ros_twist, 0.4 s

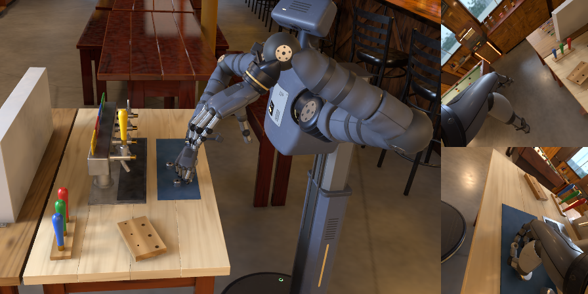R 355 -233 -5, 0 0 -100, 50 87 0, 4, tips 18 33 106, 18 60 107, 6 44 70, -10 40 62, -21 39 56. L 402 441 528, 0 0 -100, -100 0 0, 96, tips 15 12 123, 21 -106 124, 4 -106 125, -13 -107 122, -28 -104 102. Base. Camera 609 1285 969, -21 -86 -47, -98 20 6

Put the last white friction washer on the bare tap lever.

right_twist: {linear: {x: 0.004, y: -0.024, z: 0.080}, angular: {x: 0.00, y: 0.00, z: -0.04}}
right_gripper: {position: 0.002}
right_thumb: {thumb_x: 0.000, thumb_y: 0.000, thumb_z: 0.000}
right_index: {index_x: 0.000, index_y: 0.000, index_z: 0.000}
right_middle: {middle_x: 0.000, middle_y: 0.000, middle_z: 0.000}
right_ring: {ring_x: 0.000, ring_y: 0.000, ring_z: 0.000}
right_little: {little_x: 0.000, little_y: 0.001, little_z: -0.002}
left_twist: {linear: {x: 0.000, y: 0.000, z: 0.000}, angular: {x: 0.00, y: 0.00, z: 0.00}}
left_gripper: {position: 0.096}
left_thumb: {thumb_x: 0.000, thumb_y: 0.000, thumb_z: 0.000}
left_index: {index_x: 0.000, index_y: 0.000, index_z: 0.000}
left_middle: {middle_x: 0.000, middle_y: 0.000, middle_z: 0.000}
left_ring: {ring_x: 0.000, ring_y: 0.000, ring_z: 0.000}
left_little: {little_x: 0.000, little_y: 0.000, little_z: 0.000}
cmd_vel: {linear: {x: 0.000, y: 0.000}, angular: {z: 0.000}}
